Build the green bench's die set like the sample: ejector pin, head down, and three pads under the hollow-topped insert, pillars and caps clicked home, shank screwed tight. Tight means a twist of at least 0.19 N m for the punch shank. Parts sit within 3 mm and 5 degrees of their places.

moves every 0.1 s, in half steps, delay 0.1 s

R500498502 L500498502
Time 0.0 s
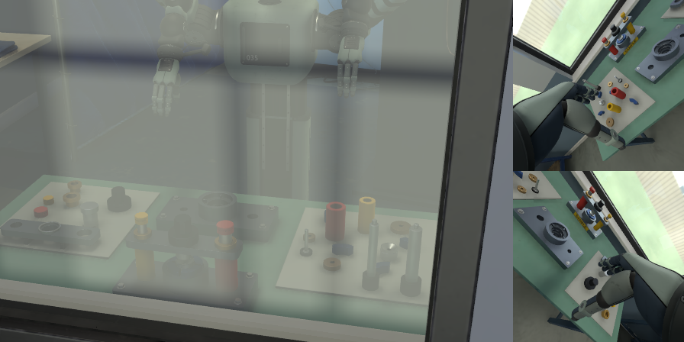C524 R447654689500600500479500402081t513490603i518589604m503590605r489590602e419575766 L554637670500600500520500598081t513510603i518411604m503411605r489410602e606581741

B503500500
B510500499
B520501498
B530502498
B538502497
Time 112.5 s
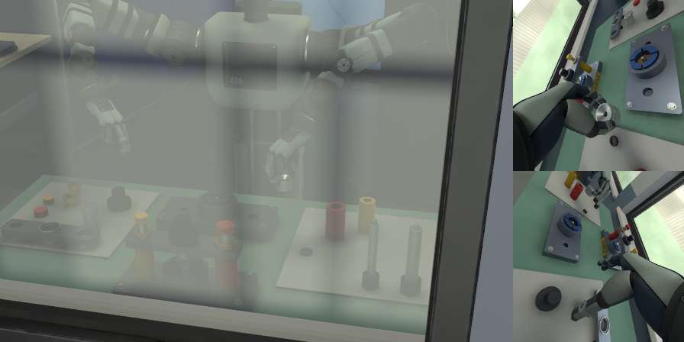C524 R416666655500600500564500423081t513489603i520589604m505590605r492534555e383596737 L511673626500600500583500556030t513484604i520442605m505441605r491464547e587595665

L404504547500496502500e412482467
L406508547500496500500e405488470
L413516544500496500500
L424522539
L443526530
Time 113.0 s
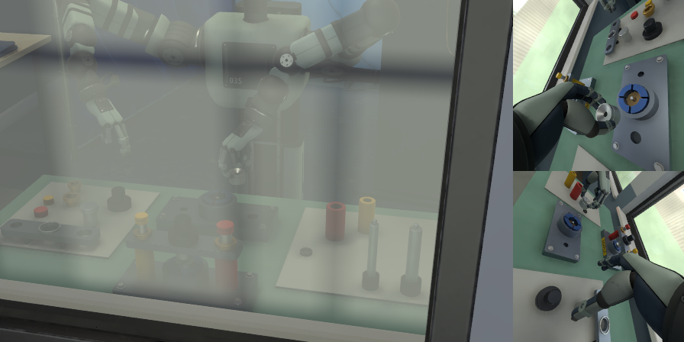C524 R416666655500600500564500423081t513489603i520589604m505590605r492534555e383596737 L488675636500600500580500559030t513484604i520442605m505441605r491464547e567592658

L465530519
L484528510
L499522504
L504512501
L502506500
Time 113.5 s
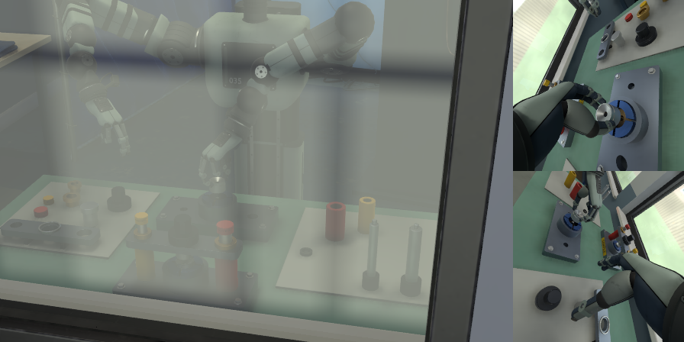C524 R416666655500600500564500423081t513489603i520589604m505590605r492534555e383596737 L478683640500600500580500560030t513484604i520442605m505441605r491464547e555595655

L502500502
hold
hold
hold
hold
hold
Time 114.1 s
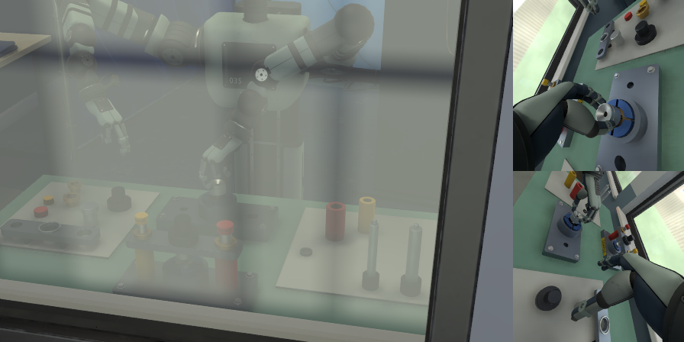C524 R416666655500600500564500423081t513489603i520589604m505590605r492534555e383596737 L478684640500600500580500560030t513484604i520442605m505441605r491464547e555595655

L504498501
hold
hold
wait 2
L502500502497498504500
L502504502
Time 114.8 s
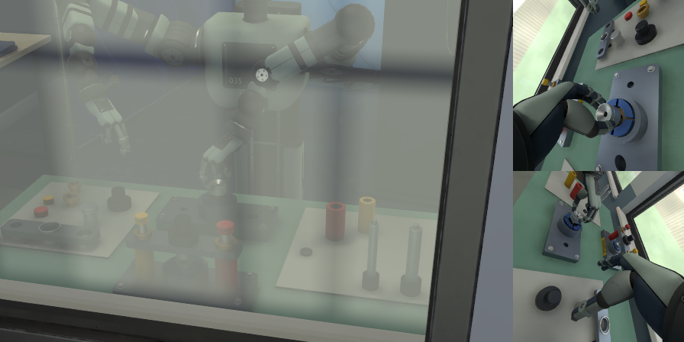C524 R416666655500600500564500423081t513489603i520589604m505590605r492534555e383596737 L478684640499600499580501560030t513484604i520442605m505441605r491464547e556596655

L502506502498500502500
L502508502
L502508502
L502508500
L502506500
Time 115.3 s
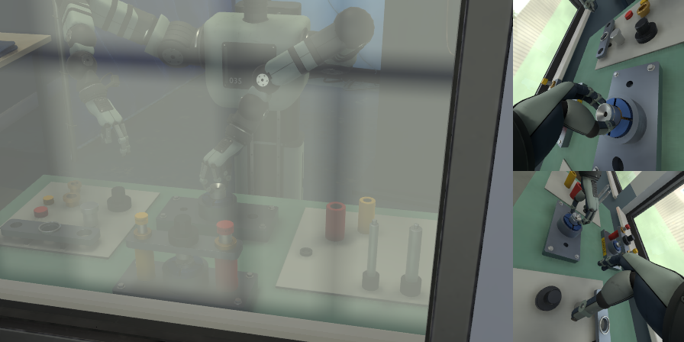C524 R416666655500600500564500423081t513489603i520589604m505590605r492534555e383596737 L478687640499600498580502560030t513484604i520442605m505441605r491464547e555598654

L504508503
L502508502
L502508502
L502508500
L504506501
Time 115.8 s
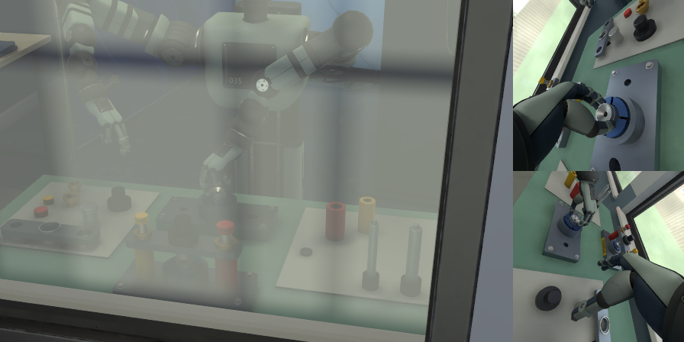C524 R416666655500600500564500423081t513489603i520589604m505590605r492534555e383596737 L478690640499600498580502560030t513484604i520442605m505441605r491464547e554599653

L504502503
L502500502
hold
hold
Lt500491498i499505498m500505498
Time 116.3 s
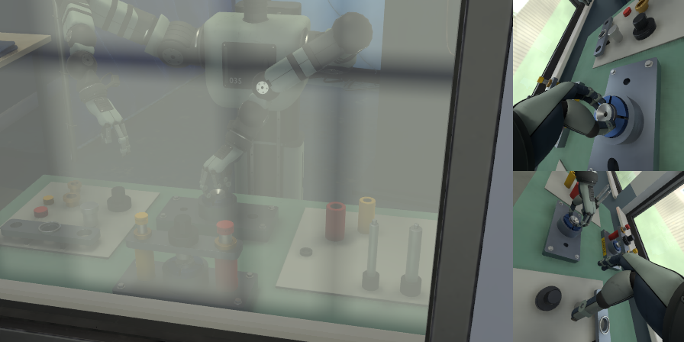C524 R416666655500600500564500423081t513489603i520589604m505590605r492534555e383596737 L478690640499600498580502560030t513484604i520442605m505441605r491464547e554600653

Lt500497500i500502500m500502500
L502494502t500501500i500499500m500499500
L504490503
L504480503i500499500m500499500
L506470499t500502500i500495500m500496500r500501502
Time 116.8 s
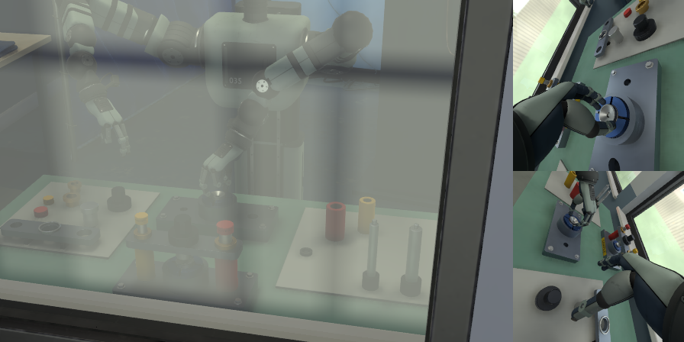C524 R416666655500600500564500423081t513489603i520589604m505590605r492534555e383596737 L478688640499600498580502560032t513485604i520441605m505440605r491464547e555598653

L523462483500496500500t500505500i500492500m500493500r500501504e529486508
L541458466500490500500t500508500i500490500m500491500r500501504
L562458448500486500500t500505500r500501505
L576460436500482500500r500501504
L583462431500480500500i499499500r500501504
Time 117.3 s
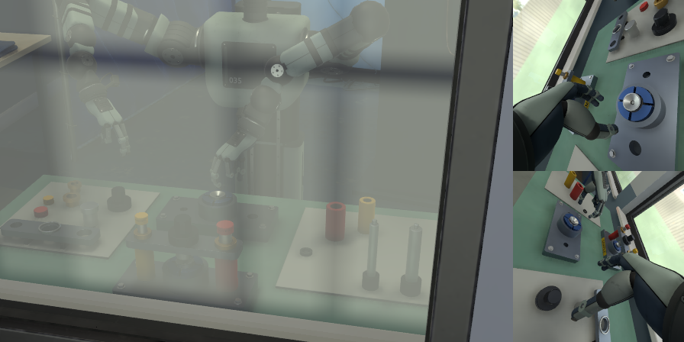C524 R416666655500600500564500423081t513489603i520589604m505590605r492534555e383596737 L490678629499600498574502568049t513491604i521430605m505430605r491466553e568594658

L583466431500478498500
L583468429500476498500e552504518
L581470429500476500500
L583472429500474500500
L583474429500474500500
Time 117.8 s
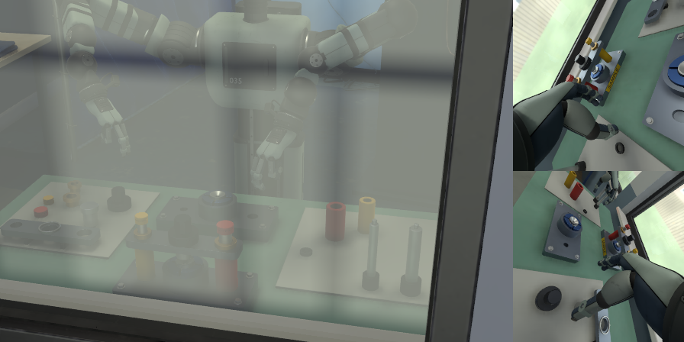C524 R416666655500600500564500423081t513489603i520589604m505590605r492534555e383596737 L510670612499600499559502581050t513492604i520430605m505430605r491467556e580594662

L583474429500474500500
L583474429500474498500
L583478429500476498500
L581478429500478500500
L583480429500478500500
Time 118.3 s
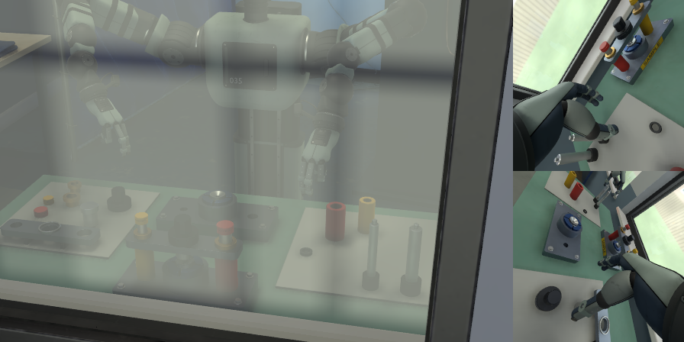C524 R416666655500600500564500423081t513489603i520589604m505590605r492534555e383596737 L533664593500600500539500592050t513492604i520430605m505430605r491467556e586594665

L583484429500480500500e494514487
L576486434500484500500e490518482
L571492440500486500500
L559496452
L544502464
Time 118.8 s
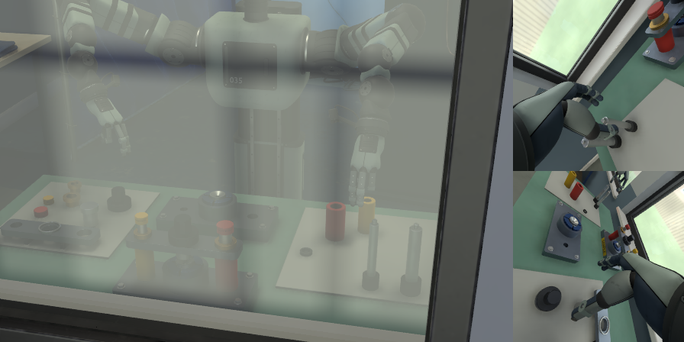C524 R416666655500600500564500423081t513489603i520589604m505590605r492534555e383596737 L555661574500600501524499597050t513492604i520430605m505430605r491467556e584598661

L527508478
L516512490498498500500
L507510497
L502506500
hold
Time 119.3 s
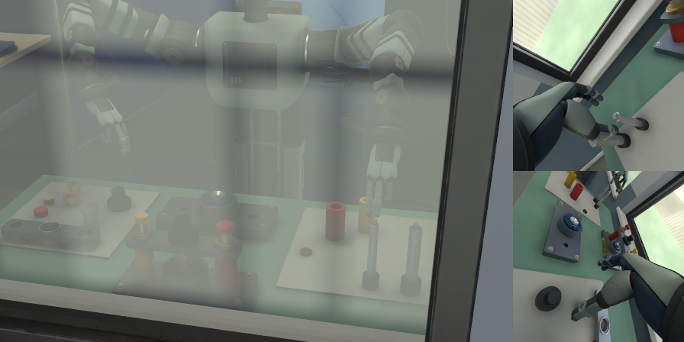C524 R416666655500600500564500423081t513489603i520589604m505590605r492534555e383596737 L559664570500600500523500597050t513492604i520430605m505430605r491467556e583600660

L499500504
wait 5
L499498504
hold
hold
hold
L502518500t500496500i500503500m500504500
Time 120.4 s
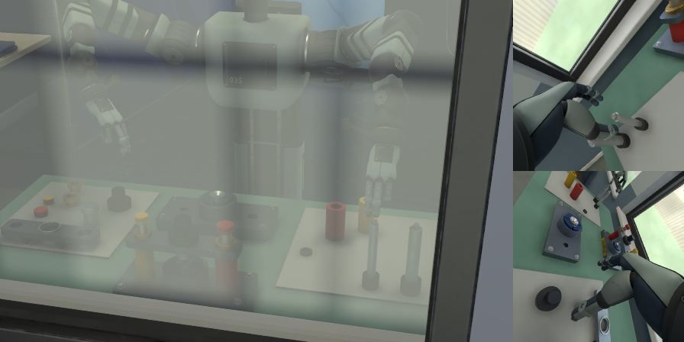C524 R416666655500600500564500423081t513489603i520589604m505590605r492534555e383596737 L559664570500600500523500597050t513492604i520430605m505430605r491467556e583600660

L504534501502502498500t500494500i500505500m500505500
L504540501m500505500
L502538500t500495500i500505500m500505500
L502532502t500496500i500505500m500505500
L501524504t500496500i500505500m500505500
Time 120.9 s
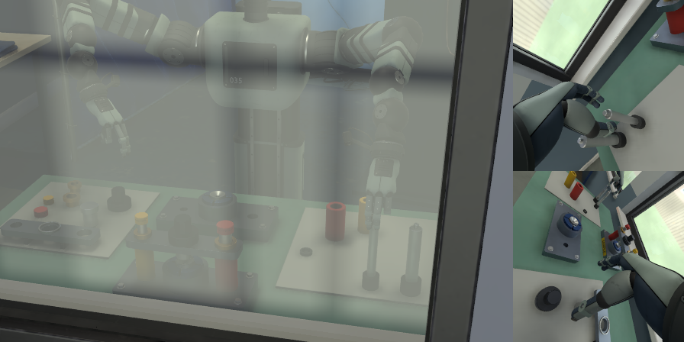C524 R416666655500600500564500423081t513489603i520589604m505590605r492534555e383596737 L559672570501600501524499597038t513486604i520435605m505436605r491467556e583604658

L502514502t499496500i500505500m500505500
L500508502t499496500i500505500m500505500
L500504502t500496500i500505500m500505500
Lt500496500i500505500m500506500
Lt500496500i500506500m500506500
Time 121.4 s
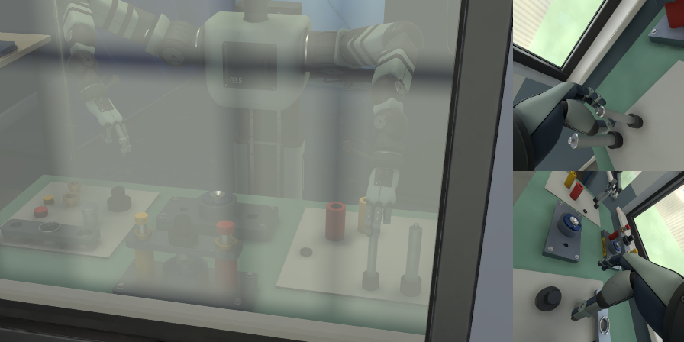C524 R416666655500600500564500423081t513489603i520589604m505590605r492534555e383596737 L559676570501600501524499597024t512480604i520443605m505444606r491467556e583606658

Lt500496500i500506500m500506500
Lt500496500i500506500m500506500
Lt500496500i500506500m500506500
Lt500499500i500503500m500502499
Lt501492498i500503499m500503498r500500499
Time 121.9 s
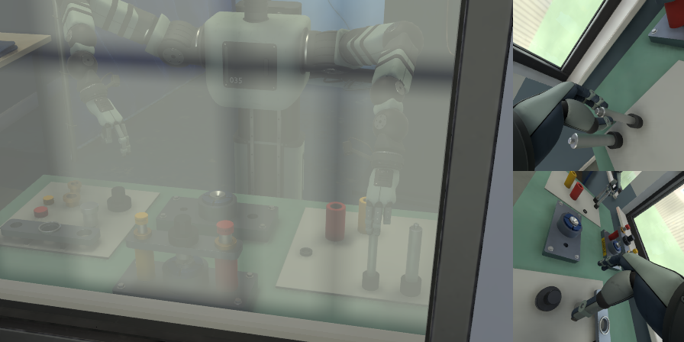C524 R416666655500600500564500423081t513489603i520589604m505590605r492534555e383596737 L559676570501600501524499597013t513477605i520451606m505451606r491467556e583606658

Lt501485495i499505497m500505496r500500498
Lt502481494i498507497m500508496r500500497
Lt501483494
Li498509497m499509496r500500498
Lr500500498
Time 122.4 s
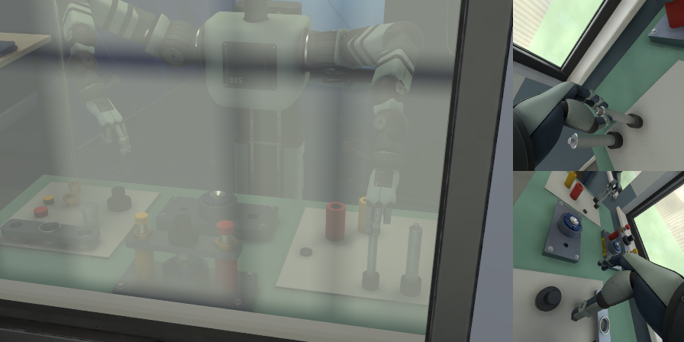C524 R416666655500600500564500423081t513489603i520589604m505590605r492534555e383596737 L559676570501600501524499597011t513474604i520451606m506451605r491467553e583606657

Lr500500498
L499496504
L499490504t502484495r500499498
L500482502
L500464502
L497450506r500499498
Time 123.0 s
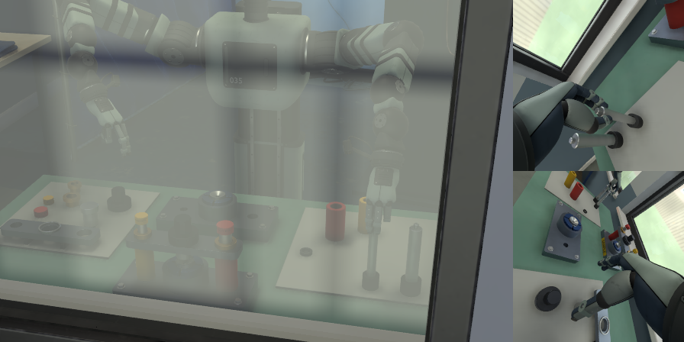C524 R416666655500600500564500423081t513489603i520589604m505590605r492534555e383596737 L559675570501600501524499597011t513474604i520451606m504452605r491466549e583604658

L481438517500502500500
L463438533500506500500
L440446550500510500500
L424456562500512500500e504474517
L416466567500516500500e500478514
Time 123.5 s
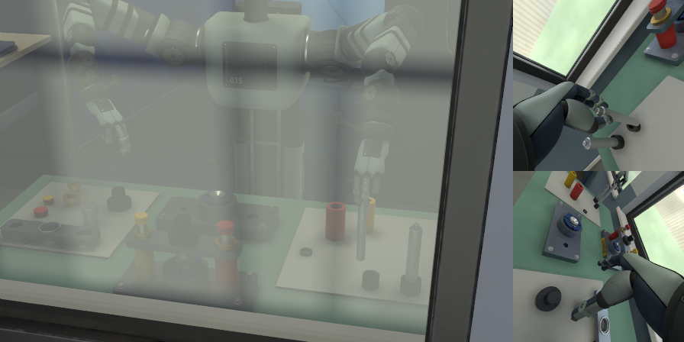C524 R416666655500600500564500423081t513489603i520589604m505590605r492534555e383596737 L549661577501600501529499596010t513474604i520451606m504452605r491465547e584595663

L416470567500518500500
L413472568500518500500
L413474568500518500500
L413478568502520500500
L413480570502522500500
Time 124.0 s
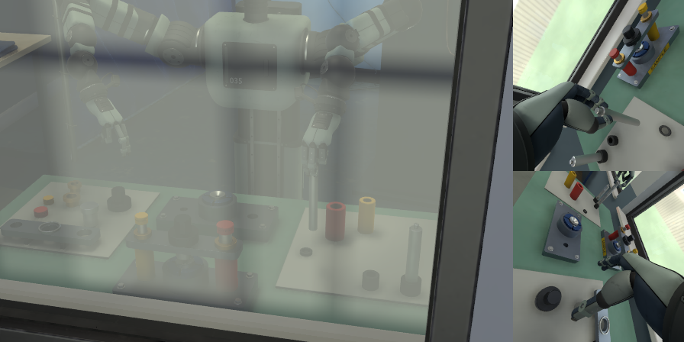C524 R416666655500600500564500423081t513489603i520589604m505590605r492534555e383596737 L526654595501600500544499590010t513474604i520451606m504452605r491465547e581588666

L413482570500522500500
L413484570500520502500e470486498
L413484570500520502500t500484495m500507497r500499499
L413488568500520500500
L413490568500520500500
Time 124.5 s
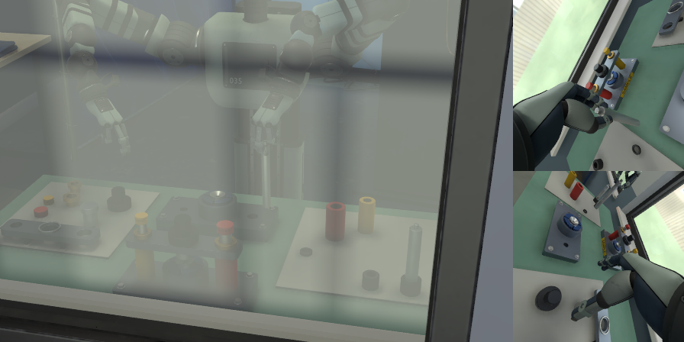C524 R416666655500600500564500423081t513489603i520589604m505590605r492534555e383596737 L504650611501600500559500581010t513474604i520451606m504452605r491464547e575584667

L411494570502520500500
L413498570502520502500
L415502571500520502500
L415508571500518502500e434498493
L417516569500514500500e428504492
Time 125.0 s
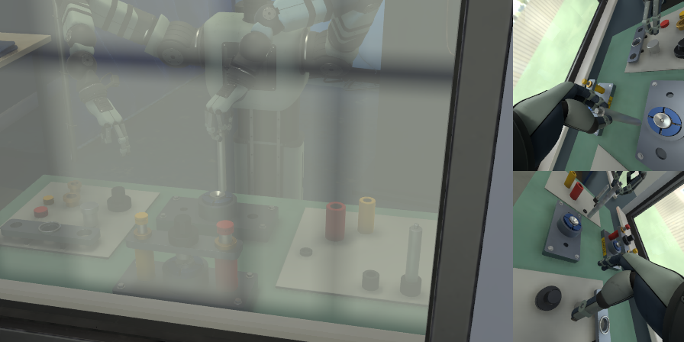C524 R416666655500600500564500423081t513489603i520589604m505590605r492534555e383596737 L477649630500600500574500567010t512474604i520451606m505452606r491464547e556579666

L427526560500512500500
L436532551500510502500
L454540540500506502500
L472542528
L486540516
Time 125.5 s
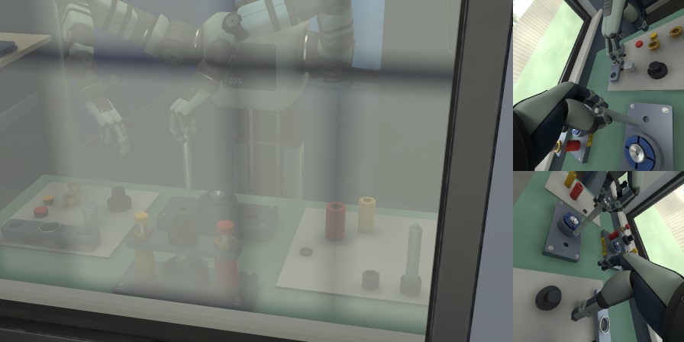C524 R416666655500600500564500423081t513489603i520589604m505590605r492534555e383596737 L459659644500600500580500560011t512474604i520451606m505452606r491464547e541582665

L495532507
L502522502
L504514501
L504508503
hold
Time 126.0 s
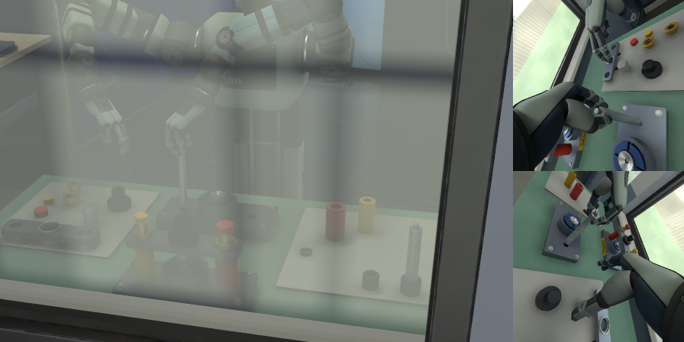C524 R416666655500600500564500423081t513489603i520589604m505590605r492534555e383596737 L458666645500600500580500560011t512474604i520451606m505452606r491464547e539585663

L502498502
hold
hold
hold
hold
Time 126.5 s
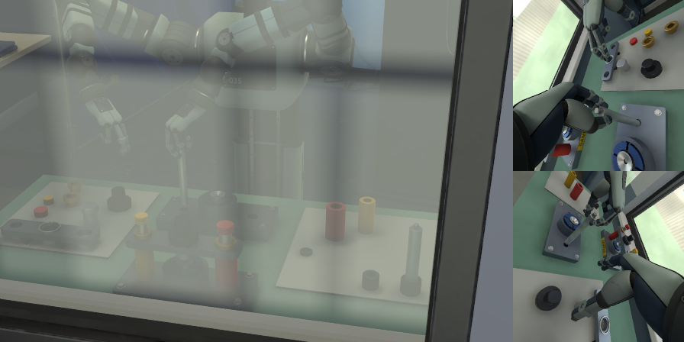C524 R416666655500600500564500423081t513489603i520589604m505590605r492534555e383596737 L458667645500600500580500560010t512474604i520451606m505452606r491464547e538585663

hold
L504496501
hold
hold
L504496503i499510496m500508496
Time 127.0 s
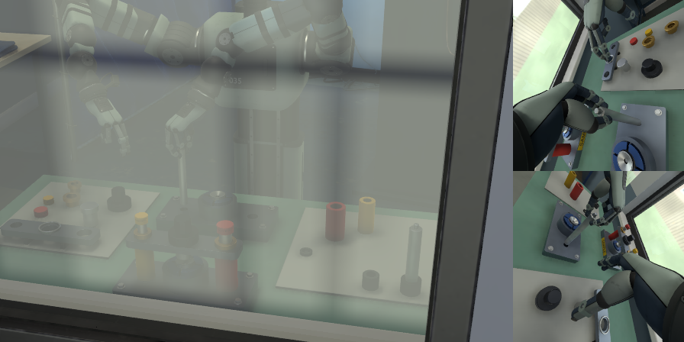C524 R416666655500600500564500423081t513489603i520589604m505590605r492534555e383596737 L458667645500600500580500560010t512474604i520451606m505452606r491464547e538585663

hold
hold
L502500502
L502502500496500501500
L502504500
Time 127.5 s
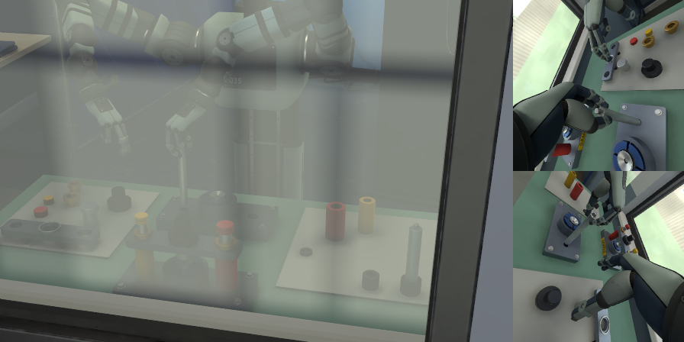C524 R416666655500600500564500423081t513489603i520589604m505590605r492534555e383596737 L458667645500600500580500560010t512474604i521452605m505452606r491464547e538585663

L502504502
L502506502
L502506502
L504506503
L504506503t502483494
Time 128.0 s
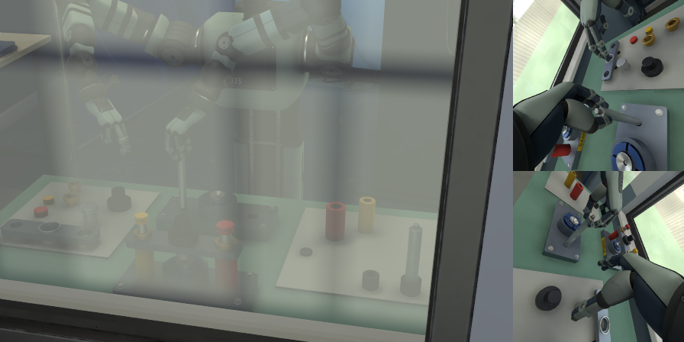C524 R416666655500600500564500423081t513489603i520589604m505590605r492534555e383596737 L458669644500600498580502560010t512474604i521452605m505452606r491464547e537586662

L504506501
L504506501
L502504502
L502502502
hold
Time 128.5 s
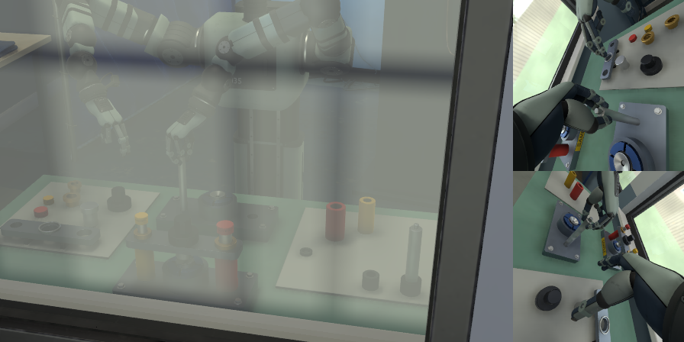C524 R416666655500600500564500423081t513489603i520589604m505590605r492534555e383596737 L458671644500600498580502560010t512474604i521452605m505452606r491464547e537587661

hold
Lt503484494
hold
L504498503t503481493i497511495m500509495
L504504503t503476491i496513494m500511494
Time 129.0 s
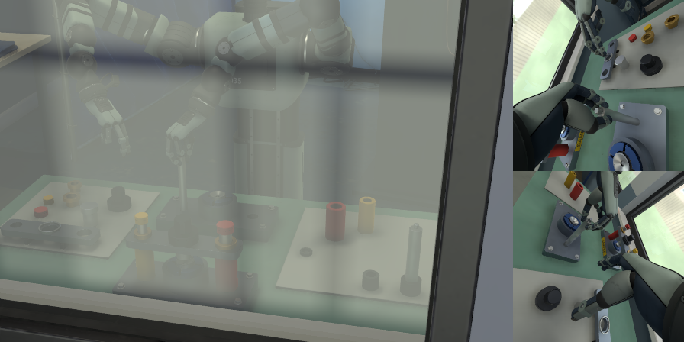C524 R416666655500600500564500423081t513489603i520589604m505590605r492534555e383596737 L458671644500600498580502560010t513474604i521452605m505452605r491464547e537587661

L502510502i496514494m499512494
L502510502t503475490
L502510502i498514494
L504510503
L504508503
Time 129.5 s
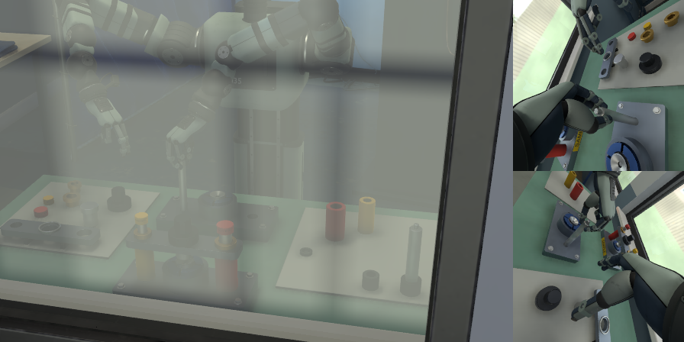C524 R416666655500600500564500423081t513489603i520589604m505590605r492534555e383596737 L458674644499600498580502560009t513474604i518451605m503453605r491464547e536589661

L504508503
L504512503
L504512501
L504512503
hold
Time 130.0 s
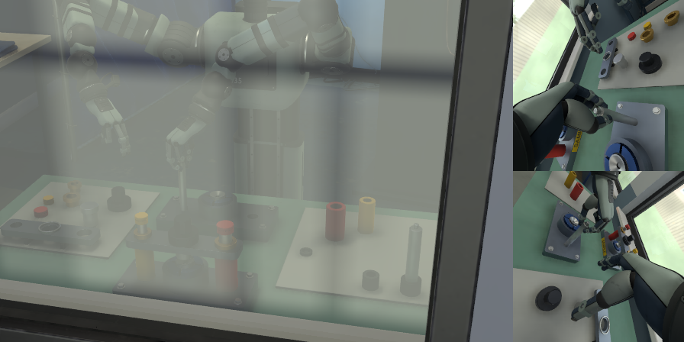C524 R416666655500600500564500423081t513489603i520589604m505590605r492534555e383596737 L458675644499600497580502560009t513474604i519451605m503453605r491464547e536590660

hold
L504506503t501476490m501510495
L504498503
L504494503
L504490503
L504488503
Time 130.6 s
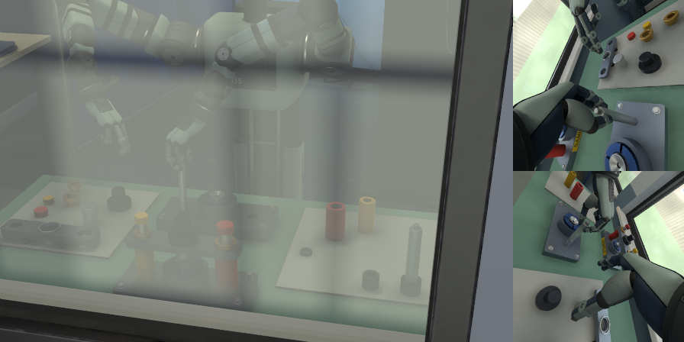C524 R416667655500600500564500423081t513489603i520589604m505590605r492534555e383596737 L458675644500600498580501560009t513474604i519451605m504453605r491464547e536589661

L504488503
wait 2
Lt500487496i499508497m501506497
Lt499500500i500501500m500501500
L504486503t500501500i500499500m500499500
L504484503e504500499
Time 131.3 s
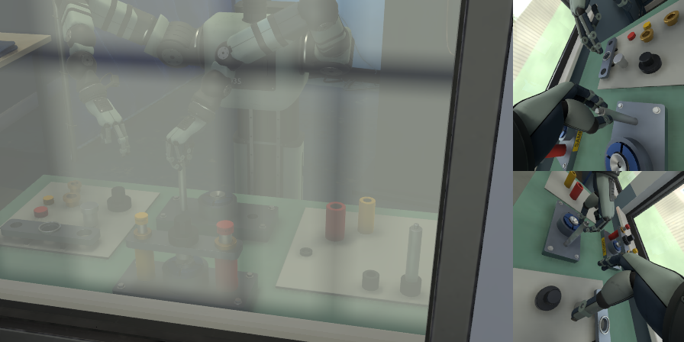C524 R416666655500600500564500423081t513489603i520589604m505590605r492534555e383596737 L458673644499600498580502560012t513476605i519450606m504452606r491464547e536588661

L504482503t500500499i500499499m500499499e504500499
L504474501t500501500
L513458496t500504500i499495500m499495500
L524448489500498500500t500507500i500491500m500489500r500501504
L551456471500494500500t500509500i501489500m501487500
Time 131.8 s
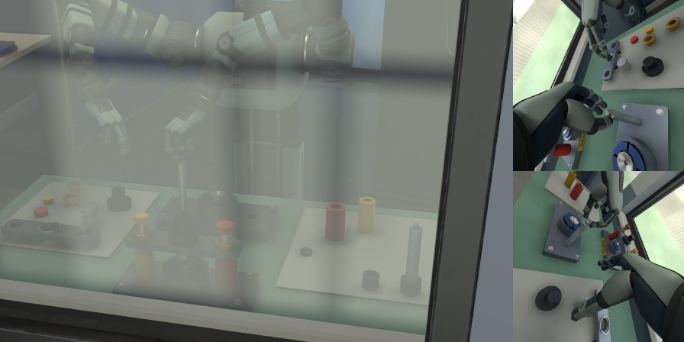C524 R416667655500600500564500423081t513489603i520589604m505590605r492534555e383596737 L458667644499600498580502560016t513477604i519448605m504450605r491464547e539586662

L576470452500490500500t500511500i501489500m501488500r500501504
L589480442500486500500t500511500i501489500m501489500r500501504
L591486441500486498500t500510500i500490500m501490500r500501504
L589490442500486498500t500506500r500501504e571512498
L589492444500484500500t500502500i500497500
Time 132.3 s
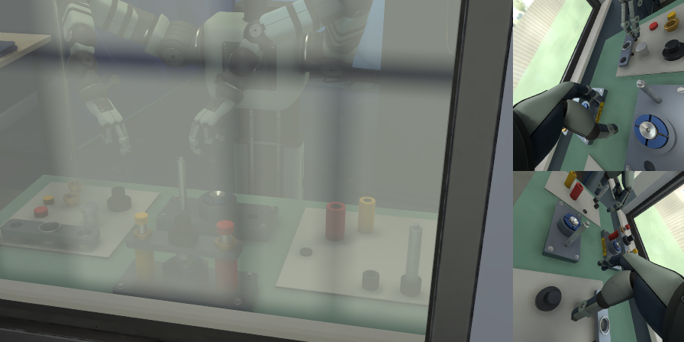C524 R416666655500600500564500423081t513489603i520589604m505590605r492534555e383596737 L477659632500600498574502568049t513492604i520430605m505431606r491466553e557582664

L591492442500482500500
L591492442500482500500
L589494442500482500500
L589494442500482500500
L589494442500482500500
